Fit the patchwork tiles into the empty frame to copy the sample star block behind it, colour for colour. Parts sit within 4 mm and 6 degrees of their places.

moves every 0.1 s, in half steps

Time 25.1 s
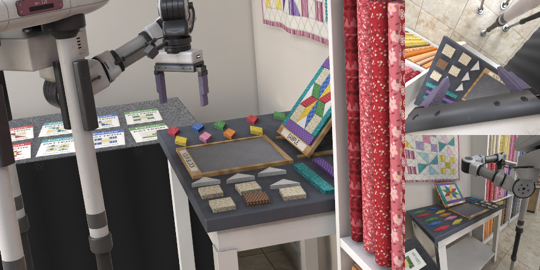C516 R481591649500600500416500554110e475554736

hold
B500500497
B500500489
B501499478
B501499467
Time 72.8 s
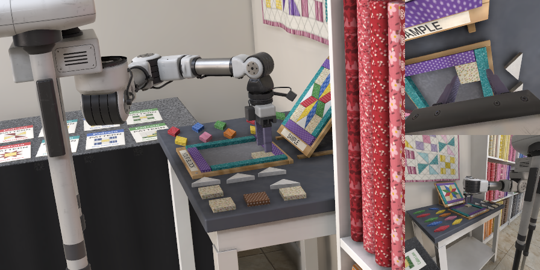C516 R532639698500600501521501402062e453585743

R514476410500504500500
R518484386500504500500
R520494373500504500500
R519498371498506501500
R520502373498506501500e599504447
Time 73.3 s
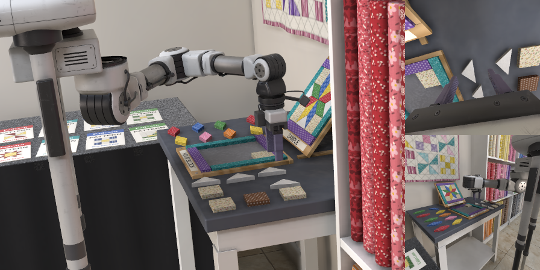C516 R537636667500600500516500401069e474581735

R520504373499504498500
R521510375499504498500
R520516379500506500500
R515520399
R512522423498504499500
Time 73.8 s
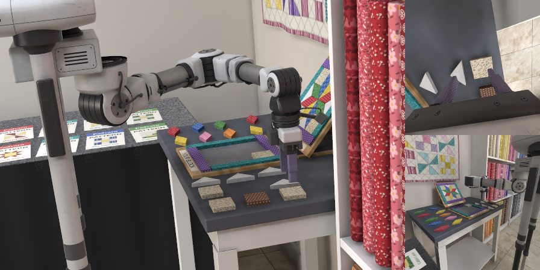C516 R542640636500600501512501401069e498582716

R508516456498502499500
R504510478
hold
hold
hold
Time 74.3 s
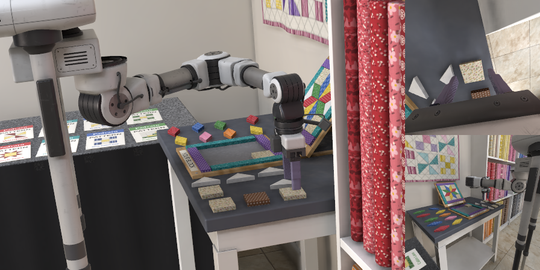C516 R543642632500600500511500401069e502583712

hold
hold
R500514500500502500500
R501526502
R500526500
R500520500
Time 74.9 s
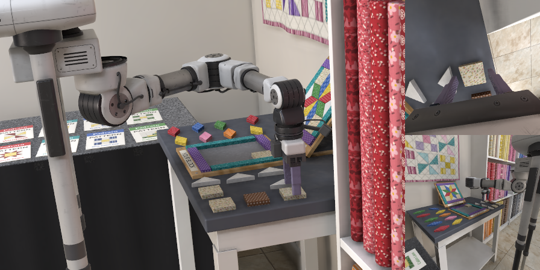C516 R543646632500600500510500401069e502585712

hold
hold
R500500500
R500500500500500500482
hold
hold
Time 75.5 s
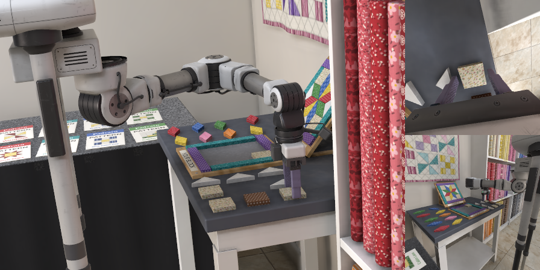C516 R542647632500600500510500401060e502586712

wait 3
R500500500500500500496
hold
hold
R501478502
R498458507
R494448529
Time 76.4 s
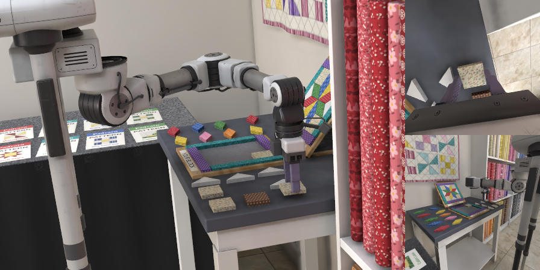C516 R542643632500600500510500401053e502583713

R490452555
R484464584500498500500
R479478604
R478490615501498502500
R480496619501496502500e414508560
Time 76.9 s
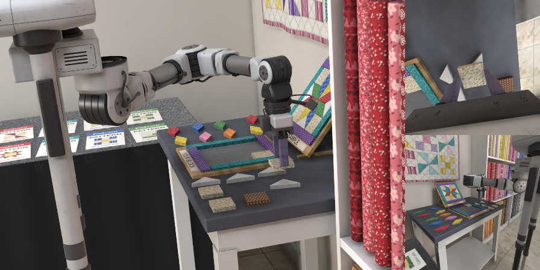C516 R538634655500600500512500401053e485580728

R480500619e410510554
R479500617502496499500e408510549
R479500617
R479500617500498500500
R480500619501496502500
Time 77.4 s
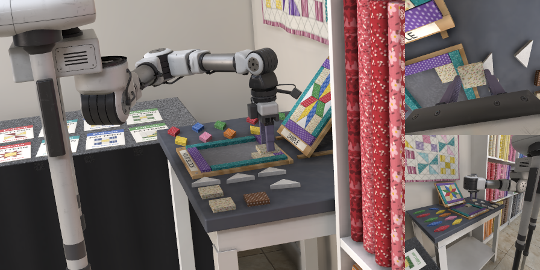C516 R532634687500600500515500401053e460582741

R479500617
R479500617502496499500
R479504617
R478512615500496500500
R481520610
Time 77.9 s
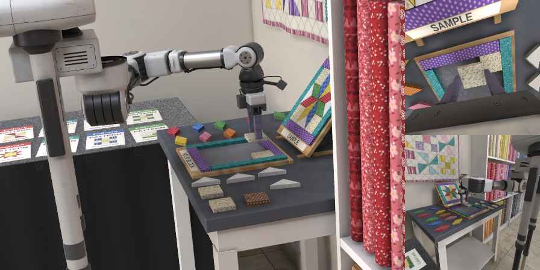C516 R526635719500600500518500402053e440583745

R484524593e463520503
R488524571502498499500
R492518542
R496510522
hold
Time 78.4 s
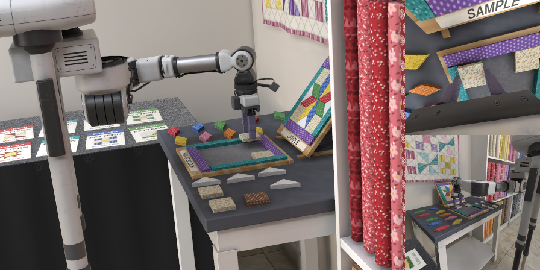C516 R523640735500600501519500402053e434587745

R500502500
hold
hold
hold
R500506500
R500512500498498501500
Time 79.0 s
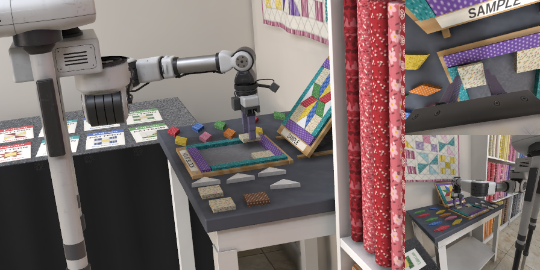C516 R523641735500600501519501402053e434587745

R500516500
R501514502
R503510503
R504506505
hold
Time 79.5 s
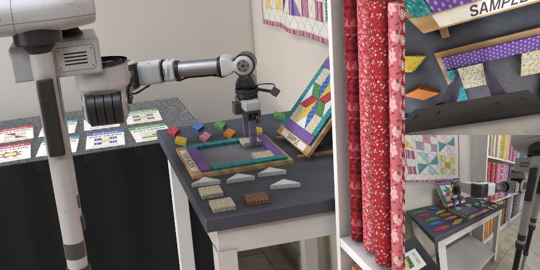C516 R524644736500600500520500402054e434589745

hold
hold
R502502501502500499510
R502502501502500499508
R502502501500500500500
R500500500
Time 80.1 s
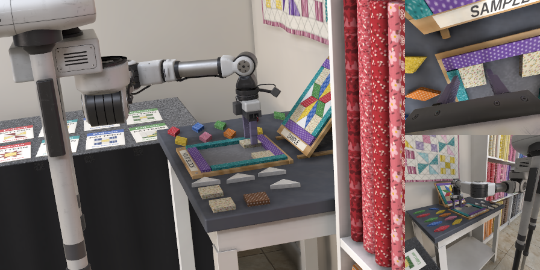C516 R524645736500600500520500402061e434589745

hold
hold
hold
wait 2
R499482498
R500464492500500500507
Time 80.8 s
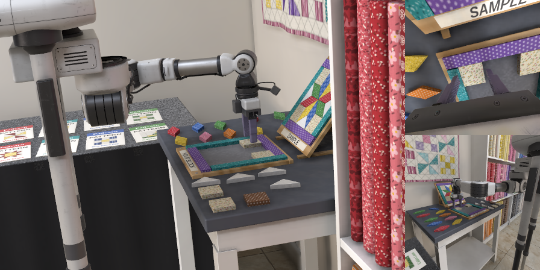C516 R524642736500600500520500402061e434588745

R497456470
R493460442
R488470412500502500500
R485482388500504500500
R483492376500504500500
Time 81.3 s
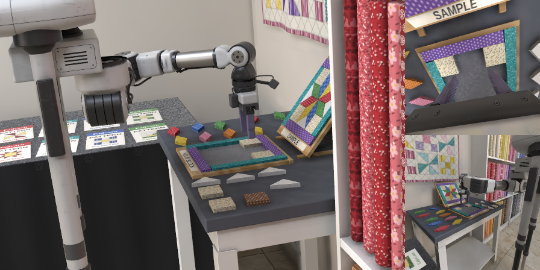C516 R521634714500600501518500402068e436583745

R484496373498504501500
R484500373498504501500e551502495
R484500373501504502500
R484500373501504502500
R484500373498504501500
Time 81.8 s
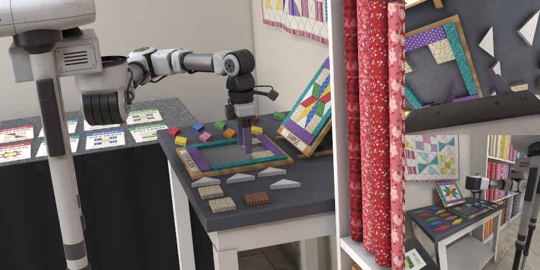C516 R517634680500600501514501401068e451581743

R483500374498504501500
R483500376498504501500
R484500373498504501500e608492455
R484500373500504500500e613492445
R485500375500504500500e615490430
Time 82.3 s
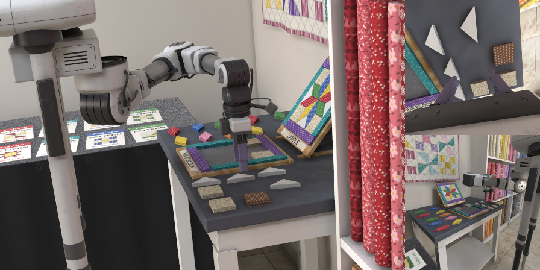C516 R513634646500600501511501401068e478577732

R485500375500504500500
R485500375498504499500
R483500374498504499500
R483500374498504501500
R484500373500504500500
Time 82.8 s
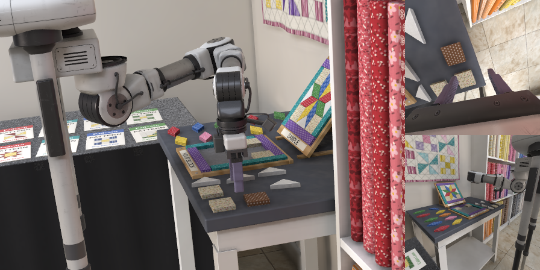C516 R509634612500600500507500400068e506573705

R485500375500504500500e570500372
R485500375498504501500
R485502375498506501500
R484504373
R483510376499504498500
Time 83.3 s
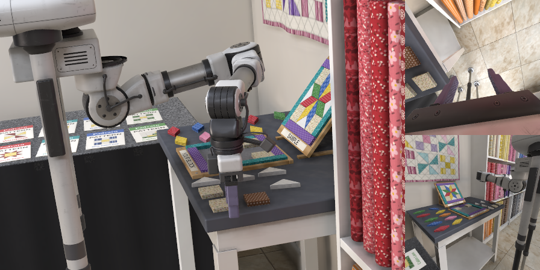C516 R504634578499600501503501400068e521572670

R485518381499504498500
R489524401498504499500
R492524425498504501500
R495518456
R497512478
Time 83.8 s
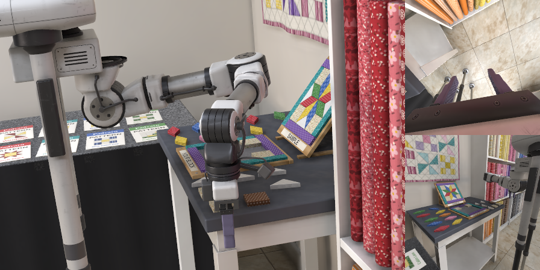C516 R502640558499600501500501400068e522575645

hold
R502502499
hold
hold
hold
B500504502
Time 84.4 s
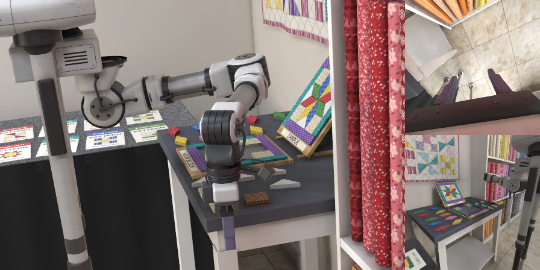C516 R502640557500600500500500400068e522575644

B500510506
B499518510
B498525514
B498531517
B498535520
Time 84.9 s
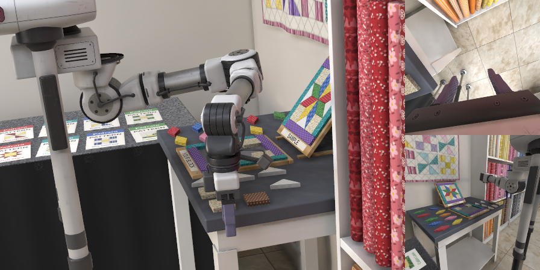C516 R503640575500600500505500400068e519575660

B498537522
B498539523
B498540522
B498539522
B498536521
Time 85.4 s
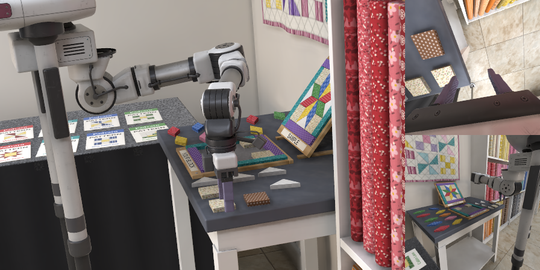C516 R502640607500600500514500401068e511575693

B498531518
B498526515
B499520512
B499514508
hold
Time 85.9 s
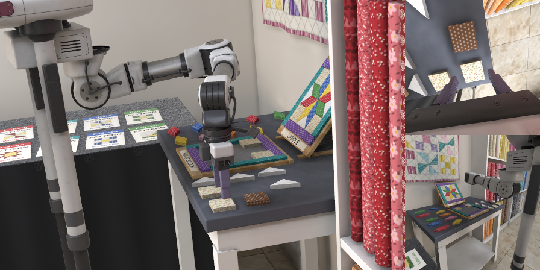C516 R500640623500600500518500402068e505575712

hold
hold
hold
hold
hold
hold
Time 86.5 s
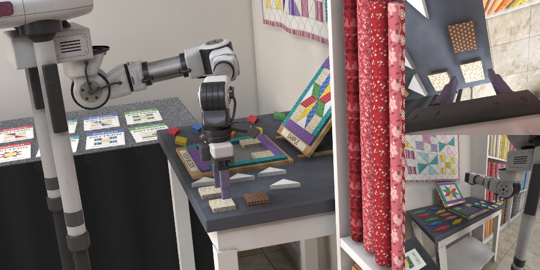C516 R500640623500600500518500402068e505575712

R496518501
R494536500
R496536499
R498522501
R500510500
